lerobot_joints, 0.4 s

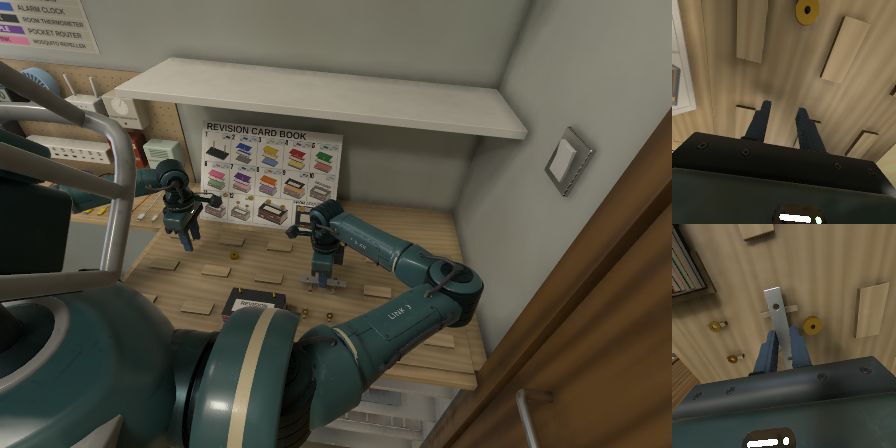R joints 79 53 -89 103 -98 83 -38, 454 -246 36, 0 1 -100, 100 -3 0, 17. L joints 78 27 -83 82 -101 90 -37, 521 120 55, 0 0 -100, -100 3 0, 36. Torso joints 346. Base. Camera -96 -286 700, 76 3 -65, 9 -99 6
{"right_j1.pos": 78.7, "right_j2.pos": 52.8, "right_j3.pos": -89.3, "right_j4.pos": 102.9, "right_j5.pos": -98.2, "right_j6.pos": 83.3, "right_j7.pos": -37.8, "right_grip.pos": 16, "left_j1.pos": 78.3, "left_j2.pos": 27.0, "left_j3.pos": -83.0, "left_j4.pos": 82.0, "left_j5.pos": -100.8, "left_j6.pos": 90.3, "left_j7.pos": -37.2, "left_grip.pos": 33, "t1.pos": 346.2, "forward.pos": 0.0, "left.pos": 0.0, "turn_left.pos": 0.0}

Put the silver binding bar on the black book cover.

{"right_j1.pos": 84.4, "right_j2.pos": 53.0, "right_j3.pos": -85.3, "right_j4.pos": 109.1, "right_j5.pos": -92.9, "right_j6.pos": 91.1, "right_j7.pos": -32.4, "right_grip.pos": 10, "left_j1.pos": 78.3, "left_j2.pos": 26.9, "left_j3.pos": -83.0, "left_j4.pos": 81.9, "left_j5.pos": -100.8, "left_j6.pos": 90.3, "left_j7.pos": -37.2, "left_grip.pos": 33, "t1.pos": 346.2, "forward.pos": -0.2, "left.pos": -0.2, "turn_left.pos": 0.0}
